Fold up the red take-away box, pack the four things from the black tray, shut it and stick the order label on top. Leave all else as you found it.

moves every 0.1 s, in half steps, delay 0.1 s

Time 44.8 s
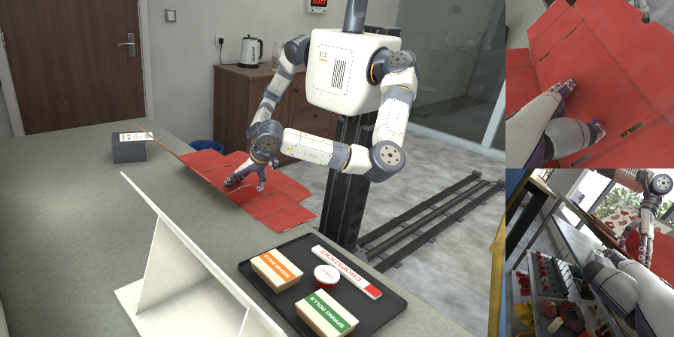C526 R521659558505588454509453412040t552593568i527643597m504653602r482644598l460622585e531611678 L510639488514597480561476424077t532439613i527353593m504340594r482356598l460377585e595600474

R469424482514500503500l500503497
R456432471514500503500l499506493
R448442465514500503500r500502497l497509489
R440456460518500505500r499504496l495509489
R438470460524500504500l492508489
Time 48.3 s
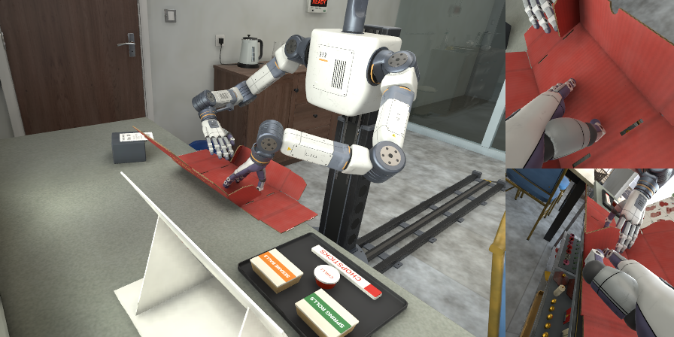C526 R475640561507599484541483410040t552593568i529643597m504654602r482645597l460623585e497604660 L510639488514597480562476425076t532438612i527353593m501341594r479357599l460377585e595600474

R413470512509530513500
R418466501513534517500i498501499
R422466499515534519500
R428466501515532519500
R430466503517530521500
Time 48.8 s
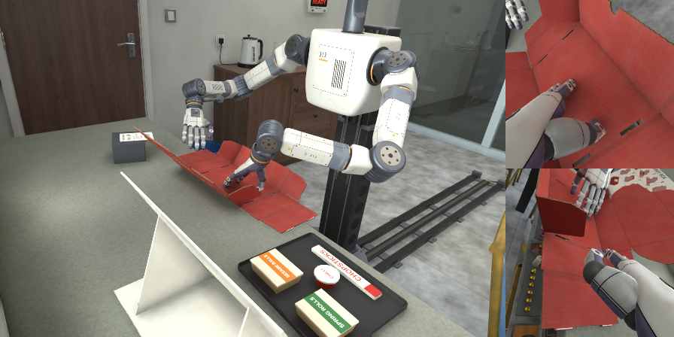C526 R454632566493599491518492402040t552593568i527644597m504653602r482645597l460623585e492598661 L510639488514597480562476425076t532438612i527353593m501341594r479357599l460377585e595600474

R427472489515524521500
R420486465511518515500
R414502440505512508500
R413512426
R429528421498498498500
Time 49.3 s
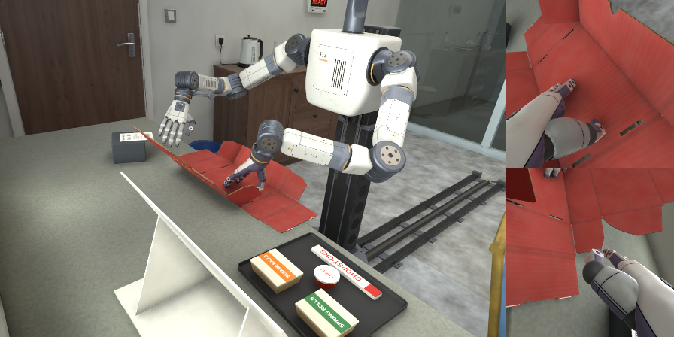C526 R435627562480598503499503400041t552593568i527644597m504653602r482645597l460623585e485596651 L510639488514597480562476425076t532438612i527353593m501341594r479357599l460377585e595600474

R457550421492488493500
R496564436489480487500
R531566458485478481500
R555554488487480477500
R569536513492486475500
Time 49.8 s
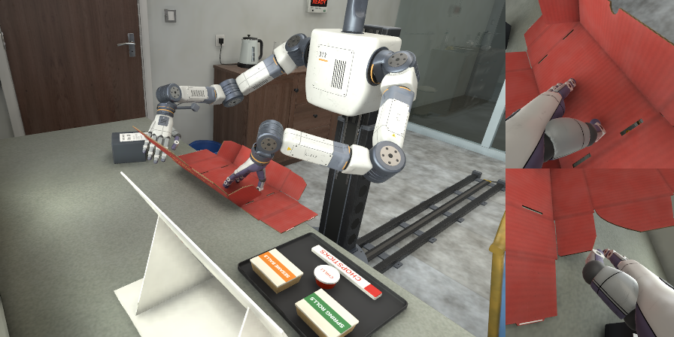C526 R429637546487599496509497400040t552593568i527644597m504653602r482645597l460623585e483599632 L510639488514597480562476425076t532438612i527353593m501341594r480357599l460377585e595600474

R573512525493488480500
R573494523493486488500i503498502
R569482515492482493500i504498501
R568484506494480496500i504498501
R566490496496478498500i504500499
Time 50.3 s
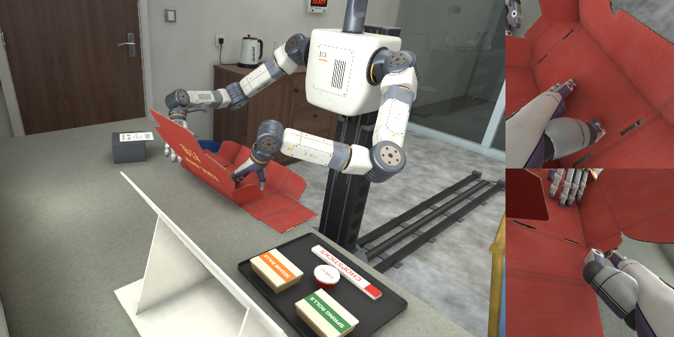C526 R447639550502599488520488403040t552593568i527642598m504653602r482645597l460623585e488603641 L510639488514597480562476425076t532438612i527353593m501341594r480357599l460377585e595600474

R563496486496476498500i503503497
R558502472496472498500
R549512461498472498500i498502499m501501499
R533518450500468500500m503501498
R512526441502464500500i497499501m504501498
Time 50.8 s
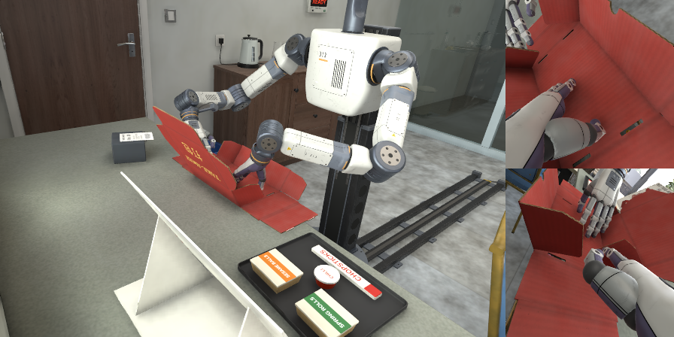C526 R462638547506599485539484409041t552593568i530644596m503653602r482645597l460623585e490606641 L510639488514597480562476425076t532438612i527353593m501341594r480357599l460377585e595600474

R495524448502468500500
Rm501501500
R495506490m498500501r501500500
R498502498500500500500r501500501
hold
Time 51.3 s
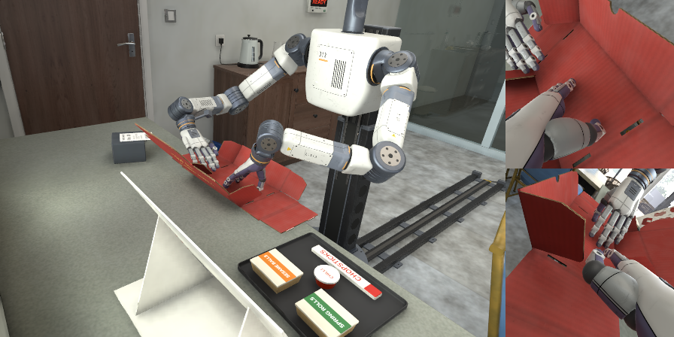C526 R463642538509599487556484419041t552593568i527643597m506655601r482645597l460623585e488605628 L510639488514597480562476425076t532438612i527353593m501341594r480357599l460377585e595600474

hold
Rr499499501
R485500509500504498500r498504494
R457490541500512498500r497504494
R437484572498522498500r497504494
